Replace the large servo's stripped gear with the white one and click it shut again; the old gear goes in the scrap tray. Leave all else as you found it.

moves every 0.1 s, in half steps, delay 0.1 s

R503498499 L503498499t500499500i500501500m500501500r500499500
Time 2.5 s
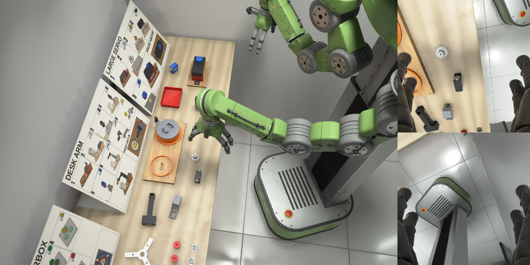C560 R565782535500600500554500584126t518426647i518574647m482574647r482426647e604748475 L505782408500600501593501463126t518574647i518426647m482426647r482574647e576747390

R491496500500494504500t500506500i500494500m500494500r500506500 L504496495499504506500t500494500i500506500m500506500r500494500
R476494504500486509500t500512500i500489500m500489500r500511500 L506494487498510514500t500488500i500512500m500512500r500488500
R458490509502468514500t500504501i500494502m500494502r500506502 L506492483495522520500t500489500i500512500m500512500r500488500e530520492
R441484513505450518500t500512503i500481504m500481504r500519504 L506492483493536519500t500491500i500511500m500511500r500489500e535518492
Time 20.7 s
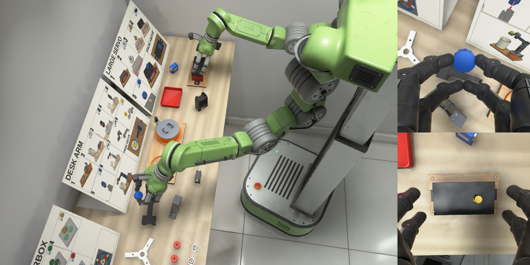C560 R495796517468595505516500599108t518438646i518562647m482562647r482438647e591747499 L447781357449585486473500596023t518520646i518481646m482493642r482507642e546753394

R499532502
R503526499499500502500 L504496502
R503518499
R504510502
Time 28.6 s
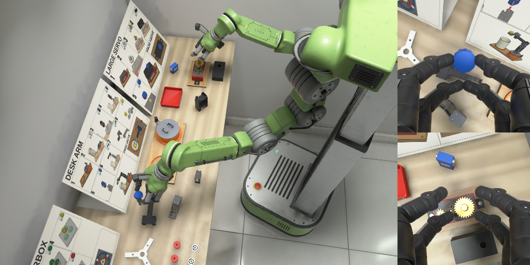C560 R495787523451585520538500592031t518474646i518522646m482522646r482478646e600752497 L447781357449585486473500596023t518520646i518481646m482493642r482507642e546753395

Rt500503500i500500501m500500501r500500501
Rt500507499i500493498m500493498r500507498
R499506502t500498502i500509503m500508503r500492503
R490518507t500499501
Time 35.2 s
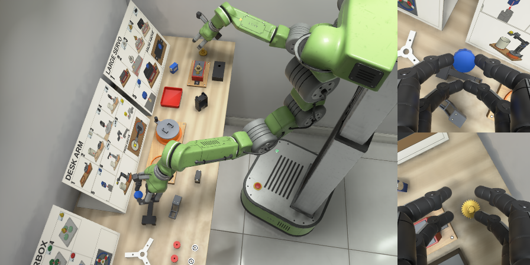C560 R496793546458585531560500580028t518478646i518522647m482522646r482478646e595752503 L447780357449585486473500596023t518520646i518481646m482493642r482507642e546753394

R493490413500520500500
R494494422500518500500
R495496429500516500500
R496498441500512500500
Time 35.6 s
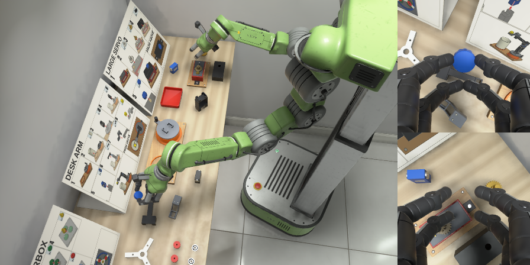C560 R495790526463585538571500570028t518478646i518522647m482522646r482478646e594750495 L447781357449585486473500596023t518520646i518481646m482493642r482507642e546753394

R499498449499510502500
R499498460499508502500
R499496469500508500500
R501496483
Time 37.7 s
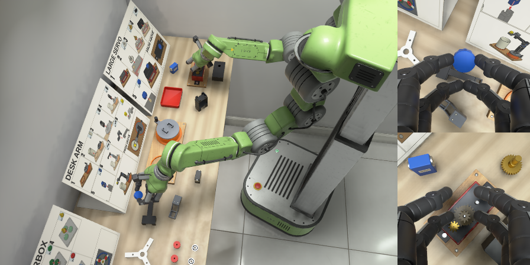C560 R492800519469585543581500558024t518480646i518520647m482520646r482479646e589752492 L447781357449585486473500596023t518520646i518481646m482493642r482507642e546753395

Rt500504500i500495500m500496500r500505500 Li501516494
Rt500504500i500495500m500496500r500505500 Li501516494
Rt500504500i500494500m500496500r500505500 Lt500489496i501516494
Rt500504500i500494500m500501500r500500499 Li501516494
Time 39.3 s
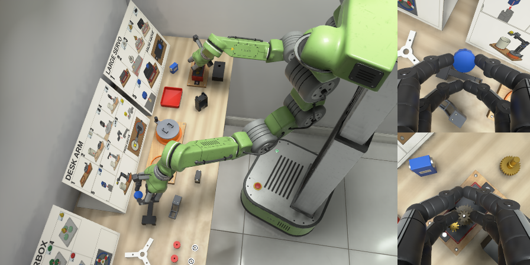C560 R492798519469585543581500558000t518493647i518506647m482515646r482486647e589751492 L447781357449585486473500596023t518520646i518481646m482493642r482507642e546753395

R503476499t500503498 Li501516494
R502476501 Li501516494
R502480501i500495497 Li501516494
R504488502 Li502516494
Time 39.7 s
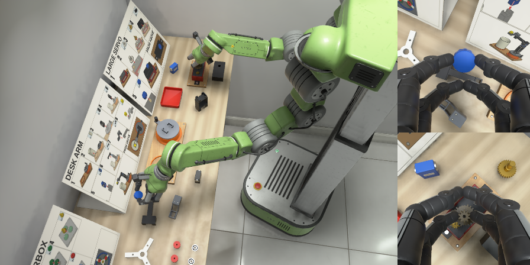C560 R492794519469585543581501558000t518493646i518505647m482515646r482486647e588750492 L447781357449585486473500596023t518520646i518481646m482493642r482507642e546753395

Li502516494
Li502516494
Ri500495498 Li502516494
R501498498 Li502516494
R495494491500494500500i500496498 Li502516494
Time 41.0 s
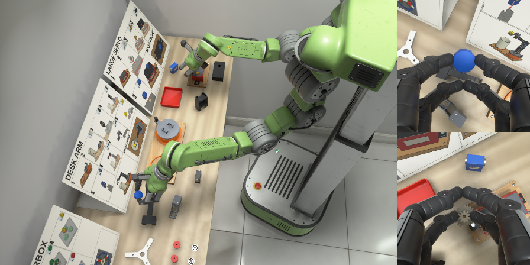C560 R480791503457585529556499583000t518493646i518505646m482515646r482486647e584748489 L447781357449585486473500596023t518520646i518481646m482493642r482507642e546753395

R465498451497466501500 Li502516494
R464496453499466502500 Li502516494
R467498456499466502500 Li502516494
R470498460497470501500 Li502516494
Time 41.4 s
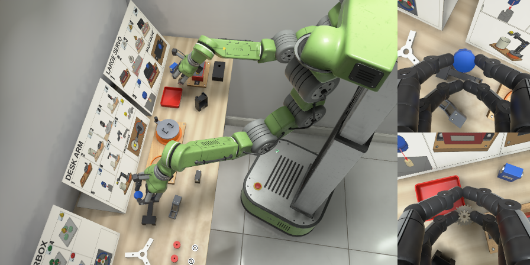C560 R472791492451586518533499594000t518493646i518505646m482515646r482486647e580746488 L447781357449585486473500596023t518520646i518481646m482493642r482507642e546753395

R475500464498474499500 Li502516494
R479500468500478500500 Li502516494
R483504475499482502500 Li502516494
R491514485497488501500 Li502516494
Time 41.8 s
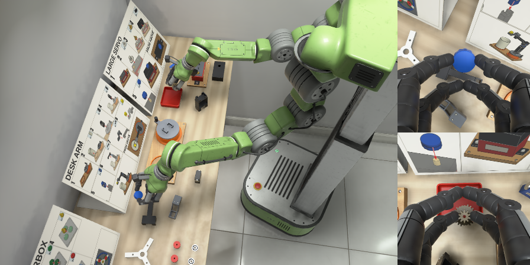C560 R466792484449586508515499599000t518493646i518505646m482515646r482486647e575743487 L447781357449585486473500596023t518520646i518481646m482493642r482507642e546753395

R499520497 Li502516494
R504516502 Li502516494
Li502516494
Li502516494
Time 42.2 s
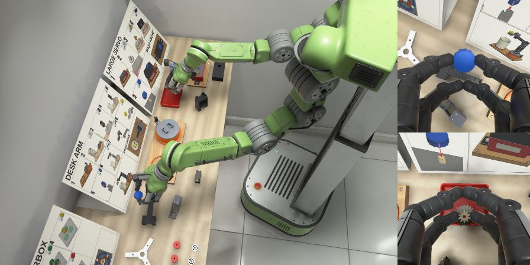C560 R465795483449586506512500599000t518493646i518505646m482515646r482486647e574743487 L447781357449585486473500596023t518520646i518481646m482493642r482507642e546753395

Li502516494
R500500500 Li502516494
R488512501 Li502516494
R479526502 Li502516494
R481538502500500500500 Li502516494
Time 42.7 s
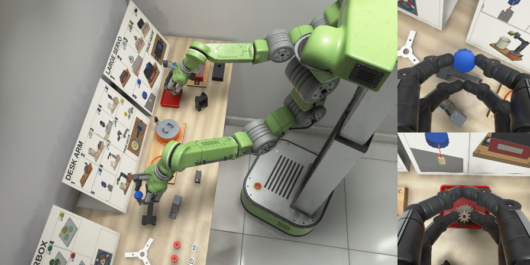C560 R463798483449586506512500599000t518493646i518505646m482515646r482486647e573743487 L447781357449585486473500596023t518520646i518481646m482493642r482507642e546753395

R488544501 Li502516494
R496542500 Li502516494
R502534501 Li502516494
R504526500i500497499 Li502516494
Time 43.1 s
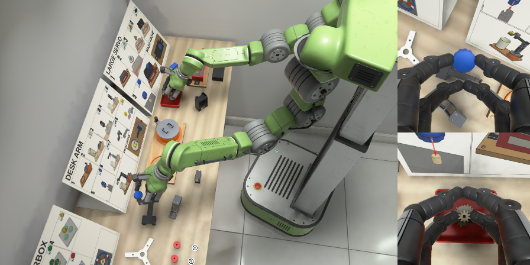C560 R460807483450586506512500599000t518493646i518505646m482515646r482486647e568743487 L447781357449585486473500596023t518520646i518481646m482493642r482507642e546753395

R504518500t500502499 Li502516494
Rt500497500i500502500m500498499r500502499 Li502516494
Rt500489501i500512501m500503500r500496500 Li502516494
R502498501t500484500i500518501m500506500r500493500 Li502516494
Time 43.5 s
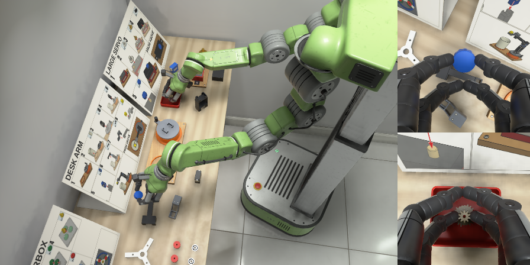C560 R460810483449586506512500599000t518491646i518506646m482515646r482485647e568744487 L447781357449585486473500596023t518520646i518481646m482493642r482507642e546753395

Rt500487500m500507500r500492500 Li502516494
Rm500505500r500495500 Li502516494
Rt500498500 Li502516494
Ri500501500 Li502516494
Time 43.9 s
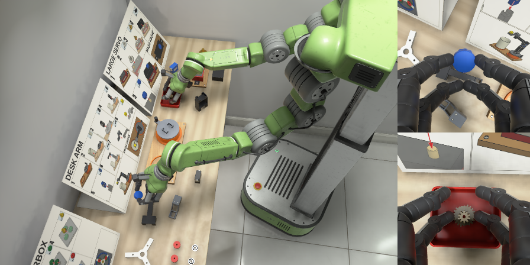C560 R460810483449586506512500599031t518476646i518523647m482522646r482478647e568744487 L447781357449585486473500596023t518520646i518481646m482493642r482507642e546753395

Rt500501500 Li502516494
Ri500499499 Li502516494
Li502516494
Rt500501500i500499500 Li502516494
Li502516494
R504494502 Li502516494
R504474502 Li502516494
R502450501 Li502516494
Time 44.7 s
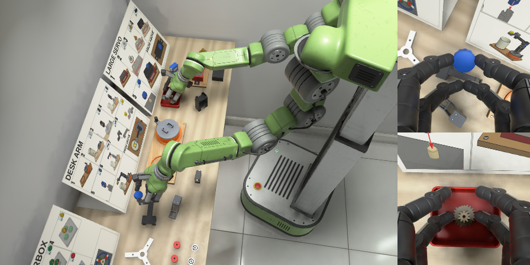C560 R460810483449586506512500599029t518478646i518522647m482522646r482478647e568744487 L447781357449585486473500596023t518520646i518481646m482493642r482507642e546753395

R503426499 Li502516494
R503410497501498498500e498490499 Li502516494e500490500
R509404484500496500500 Li502516494
R516406465500492500500 Li502516494
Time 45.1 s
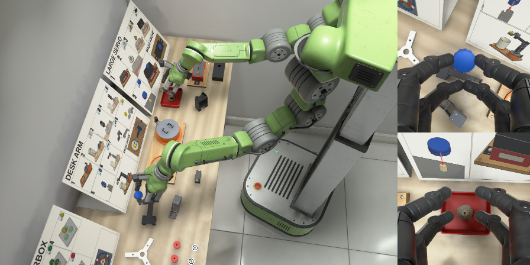C560 R460793483449586505510500599029t518478646i518522647m482522646r482478647e569742487 L447781357449585486473500596023t518520646i518481646m482493642r482507642e547752395

R528434438500486500500 Li502516494
R537464414501480503500 Li502516494
R544488404501476503500 Li502516494
R543494401499474502500 Li502516494
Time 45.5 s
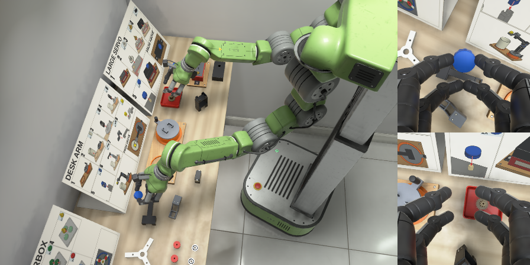C560 R466781468447585500499500600029t518478646i518522647m482522646r482478647e573742483 L447781357449585486473500596023t518520646i518481646m482493642r482507642e547752395

R543498401499474502500 Li502516494
R543500401499476502500 Li502516494
R543500401499476502500 Li502516494
R545500402499476502500 Li502516494
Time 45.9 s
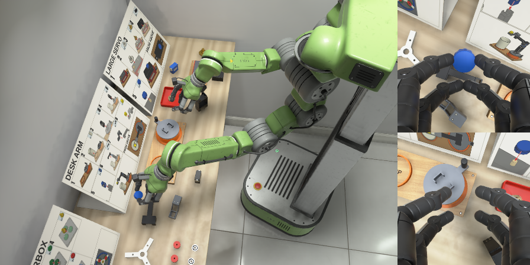C560 R475781446447584490481500598028t518478646i518522647m482522646r482478647e580745477 L447781357449585486473500596023t518520646i518481646m482493642r482507642e547752395

R545498402498476504500 Li502516494
R543500401497474503500 Li502516494
R542500403497474501500 Li502516494
R540504408499476502500 Li502516494
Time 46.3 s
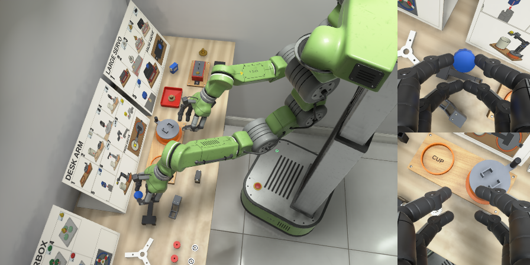C560 R484781424448583479463500593028t518478646i518522647m482522646r482478647e584746472 L447781357449585486473500596023t518520646i518481646m482493642r482507642e547752395

R532526429499482502500 Li502516494
R523550454499488502500 Li502516494
R513560477 Li502516494
R505556494 Li502516494
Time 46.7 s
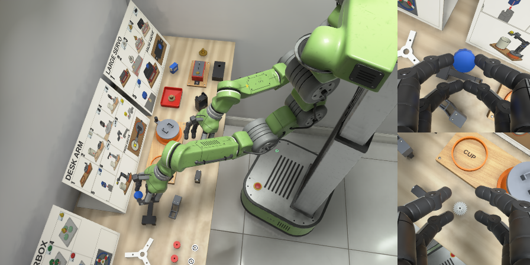C560 R490789411450583474452499588028t518478646i518522647m482522646r482478647e586748467 L447781357449585486473500596023t518520646i518481646m482493642r482507642e547752395

R504546502 Li502516494
R504534502 Li502516494
R504520502 Li502516494
Li502516494
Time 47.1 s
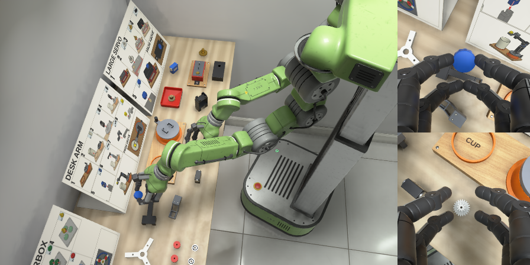C560 R490798410450582473452500588028t518478646i518522647m482522646r482478647e587751467 L447781357449585486473500596023t518520646i518481646m482493642r482507642e547752395

Li502516494
Li502517494
R501500498 Li502517494
R496508494500496500500 Li502516494
R492520488498490499500 Li502516494
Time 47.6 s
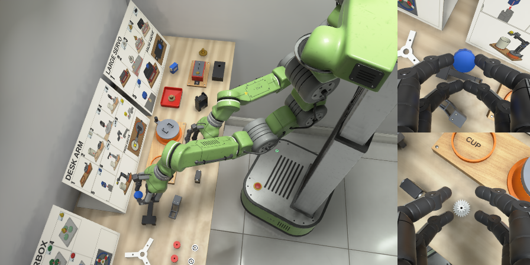C560 R489799410450582473452500588028t518478646i518522647m482522646r482478647e587751467 L447781357449585486473500596023t518520646i518481646m482493642r482507642e547752395

R491530487498490499500 Li502516494
R490534489499492502500 Li502517494
R494534493499494502500 Li502517494
R501530498 Li502517494
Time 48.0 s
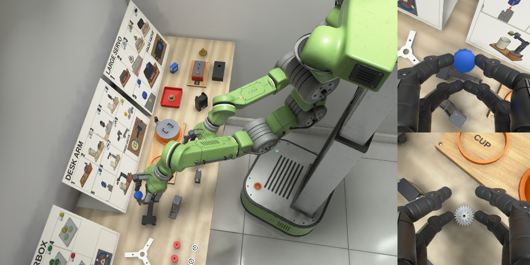C560 R487806407452582470446500584028t518478646i518522647m482522646r482478647e584750466 L447781357449585486473500596023t518520646i518481646m482493642r482507642e547752395

R504522502 Li502516494
R504518502 Li502516494
Li502516494
Li502517494
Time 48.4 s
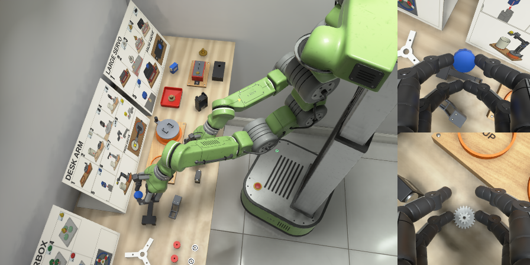C560 R487811407452582469446500584028t518478646i518522647m482522646r482478647e583751466 L447781357449585486473500596023t518520646i518481646m482493642r482507642e547752395

R504498502 Li502517494
Rt500504500i500494500m500495500r500505500 Li502517494
Li502517494
R502498501t500504500i500494500r500505500 Li502517494
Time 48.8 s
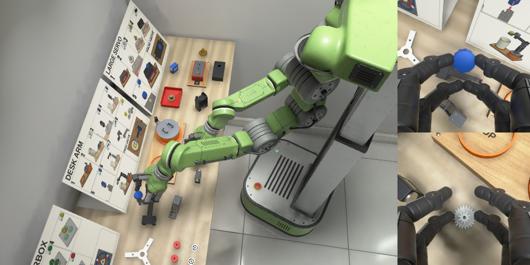C560 R487811407452582469446500584024t518480646i518520647m482520646r482480647e583751466 L447781357449585486473500596023t518520646i518481646m482493642r482507642e547752395

Rt500504501i500494500m500495500r500505500 Li502516494
Rt500504501i500494500m500495500r500505500 Li502516494
Rt500504500i500494500m500495500r500505500 Li502517494
Rt500506500i500494500m500499500r500501500 Li502517494
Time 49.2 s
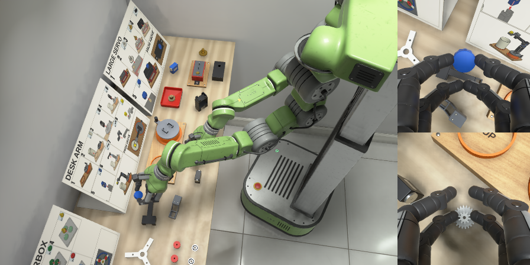C560 R487811407452582469446500584012t518485647i518513647m482516647r482485647e583751466 L447781357449585486473500596023t518520646i518481646m482493642r482507642e547752395

Rt500506500i500494500m500500499 Li502517494
Rt500505500i500494500 Li502517494
Rt500506500 Li502517494
Rt500501499i500498499m500498500r500503499 Li502517494
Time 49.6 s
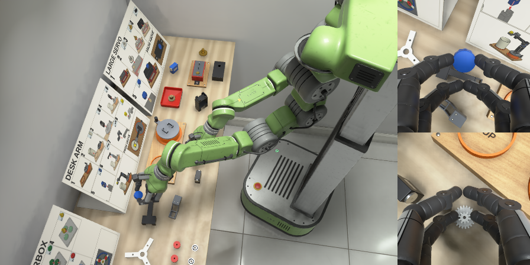C560 R487811407452582469446500584000t518491647i518506647m482516646r482485647e583751466 L447781357449585486473500596023t518520646i518481646m482493642r482507642e547752395

Rt500507497i500490495m500489497r500512496 Li502517494
R502494501t500514492i500478487m500478490r500523489 Li502517494
R502490501t500516491i500476486m500475488r500526487 Li502517494
R502482501t500509496i500486493m500485494r500515494 Li502517494
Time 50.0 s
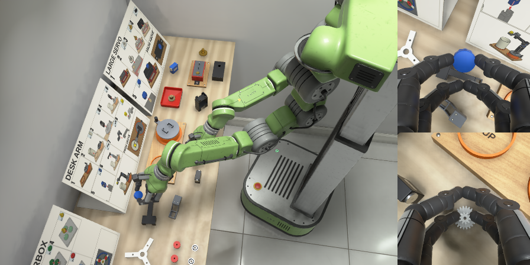C560 R487810407452582469446500584000t518494646i518504646m482514646r482487646e583751466 L447781357449585486473500596023t518520646i518481646m482493642r482507642e547752395

R504472500t500500499i500497499m500496499r500504499 Li502517494
R504464500i500498499 Li502517494
R504464502t500500499 Lt500489497i502517494
R502470501 Li502517494
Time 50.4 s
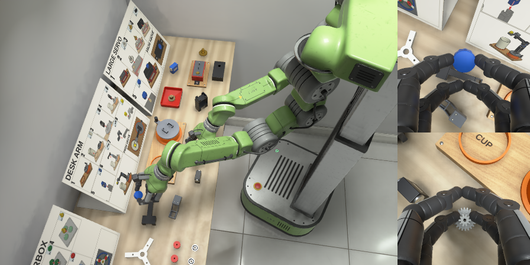C560 R487805407452582469446500584000t518492646i518505646m482515646r482487647e584751466 L447781357449585486473500596023t518520646i518481646m482493642r482507642e547752395

Li502516494
R502496501 Li502516494r500498499
Lt500489496i502515494m500501499r500499499
Rt500502499 Lt500490496i502514494
Li502514495m500500499r500500499
